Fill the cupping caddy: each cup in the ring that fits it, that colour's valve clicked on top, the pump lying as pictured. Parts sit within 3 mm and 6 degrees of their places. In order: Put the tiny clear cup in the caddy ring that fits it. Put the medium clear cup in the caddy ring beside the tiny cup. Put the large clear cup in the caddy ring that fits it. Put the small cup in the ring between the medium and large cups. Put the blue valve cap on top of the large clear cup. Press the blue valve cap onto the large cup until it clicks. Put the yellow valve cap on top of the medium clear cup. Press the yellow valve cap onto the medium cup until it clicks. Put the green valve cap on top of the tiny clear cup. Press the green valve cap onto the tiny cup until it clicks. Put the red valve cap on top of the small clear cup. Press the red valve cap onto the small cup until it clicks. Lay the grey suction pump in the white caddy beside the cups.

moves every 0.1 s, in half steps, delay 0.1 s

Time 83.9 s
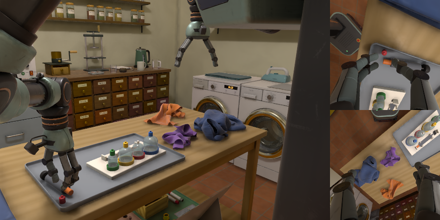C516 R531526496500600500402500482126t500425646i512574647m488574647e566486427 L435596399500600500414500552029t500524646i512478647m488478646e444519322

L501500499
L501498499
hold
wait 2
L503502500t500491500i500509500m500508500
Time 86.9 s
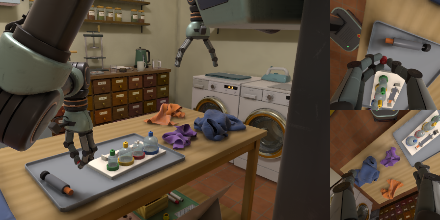C516 R531526496500600500402500482126t500425646i512574647m488574647e566486427 L446585414500600500414500551005t500511645i512486647m488491645e454528334

L561478585t500497499
L561482585t500496499
L561486588t500496498m500501500
L561492585t500495498i500507498
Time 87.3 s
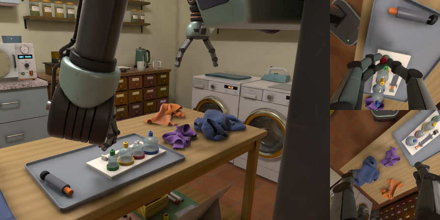C516 R531526496500600500402500482126t500425646i512574647m488574647e566486427 L458581432500600500414500551006t500511645i512486647m488490645e471534354

L562494586
L561496585
L555500579
L549508571
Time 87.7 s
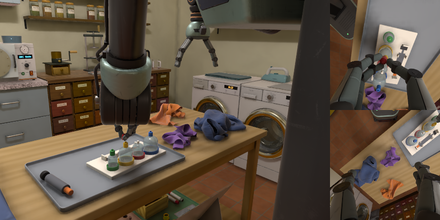C516 R531526496500600500402500482126t500425646i512574647m488574647e566486427 L472580452500600500414500552005t500511645i512486648m488491645e487531376

L536516552t500496499
L523522531
L512522511
L504512501t500497499i500506498m500500501
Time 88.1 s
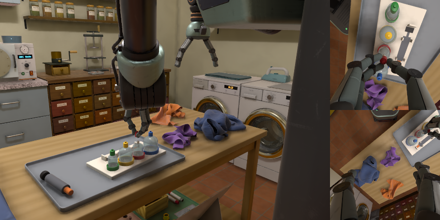C516 R531526496500600500402500482126t500425646i512574647m488574647e566486427 L478583461500600499414500552005t500511645i512486648m488491645e490528382

L501504499i500505498m500499501
L500500497t500498499
hold
Lm500499500
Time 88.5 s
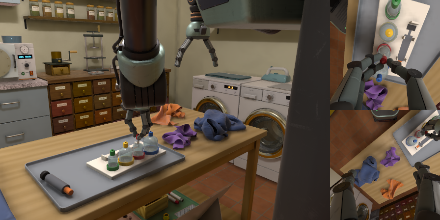C516 R531526496500600500402500482126t500425646i512574647m488574647e566486427 L479585462500600500414500551006t500511645i512486647m488490646e491527383

Lt500498499i500504498
hold
Lt500497499i500505499
L503500497t500496499i500505499m500501500
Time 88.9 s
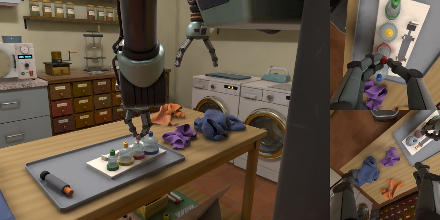C516 R531526496500600500402500482126t500425646i512574647m488574647e566486427 L479585462500600500414500551007t500512645i512486647m488490646e491527383

L503504497t500495498i500506498m500502499
L503506497
L503506497
L501508499t500497499i500506498m500500501
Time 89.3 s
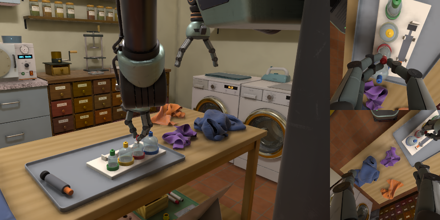C516 R531526496500600500402500482126t500425646i512574647m488574647e566486427 L479586462500600500414500551006t500511645i512486647m488491645e491527382

L501508499
L501508499
L501508499m500500499
L500506497m500500499
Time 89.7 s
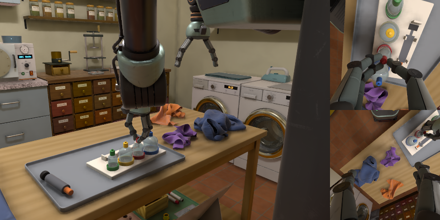C516 R531526496500600500402500482126t500425646i512574647m488574647e566486427 L479589462500600500414500551006t500511645i512486647m488490646e491527383

Lt500498499i500505499m500499500
hold
Lt500497499i500505498m500500501
L501500499m500501500
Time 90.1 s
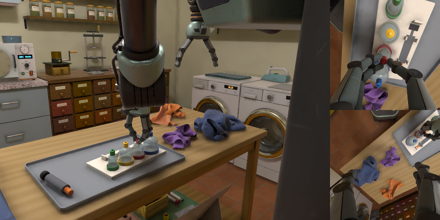C516 R531526496500600500402500482126t500425646i512574647m488574647e566486427 L479589462500600500414500551007t500512645i512486647m488490646e490527383

Lt500498499i500503499m500500499
L501498499t500499500i500500501
Lt500502500i500498501m500498500
Lt500503500i500497500m500497500
